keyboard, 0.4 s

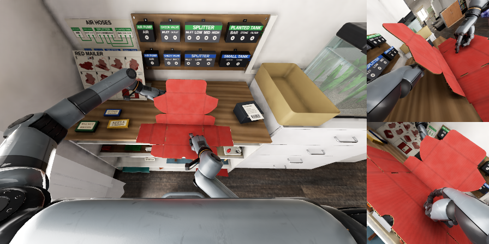R 61 630 281, -6 96 26, -15 -26 95, 0, tips 36 77 95, 30 111 120, 6 40 65, -13 38 59. L -157 539 500, 11 99 1, -98 11 -17, 28, tips 57 -104 74, 33 -143 96, 6 -153 101, -22 -144 97. Base. Head 0 55. Camera 1422, 0 82 57, 100 0 0

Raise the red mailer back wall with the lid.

R> index 0 -1 0 L> d4 r28 s45 e11 j2 thumb 1 1 -1
